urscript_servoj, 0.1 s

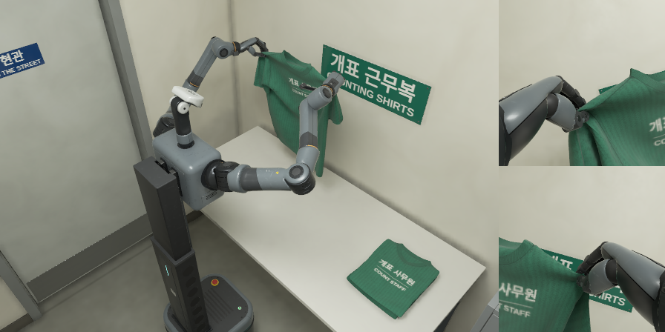R joints 83 87 -57 108 62 -33 70, 680 -208 758, 59 45 -67, 77 -7 63, 0, tips 16 45 121, 24 56 125, 6 56 125, -13 50 121. L joints 58 56 -2 87 -118 61 -154, 678 210 759, 60 -44 -67, -77 -7 -64, 0, tips 18 -40 122, 24 -57 125, 6 -55 125, -13 -49 121. Torso joints 841. Base. Camera -602 -1171 1668, 48 58 -65, 75 -66 -4
servoj([1.4408, 1.5254, -1.0010, 1.8861, 1.0812, -0.5770, 1.2202]) # right
rq_move(255) # right
set_thumb([0.016, 0.045, 0.121]) # right
set_index([0.024, 0.056, 0.125]) # right
set_middle([0.006, 0.056, 0.125]) # right
set_ring([-0.013, 0.050, 0.121]) # right
servoj([1.0191, 0.9747, -0.0278, 1.5246, -2.0613, 1.0644, -2.6911]) # left
rq_move(255) # left
set_thumb([0.018, -0.040, 0.122]) # left
set_index([0.024, -0.057, 0.125]) # left
set_middle([0.006, -0.055, 0.125]) # left
set_ring([-0.013, -0.049, 0.121]) # left
set_torso([0.841])
set_base([0.000, 0.000, 0.0000])

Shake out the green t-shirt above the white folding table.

servoj([1.4407, 1.5203, -1.0028, 1.8804, 1.0805, -0.5766, 1.2176]) # right
rq_move(254) # right
set_thumb([0.021, 0.066, 0.111]) # right
set_index([0.023, 0.040, 0.117]) # right
set_middle([0.006, 0.048, 0.120]) # right
set_ring([-0.013, 0.051, 0.121]) # right
servoj([1.0204, 0.9724, -0.0299, 1.5186, -2.0620, 1.0621, -2.6948]) # left
set_thumb([0.021, -0.064, 0.111]) # left
set_index([0.022, -0.038, 0.117]) # left
set_middle([0.006, -0.045, 0.120]) # left
set_base([0.000, 0.000, -0.0009])
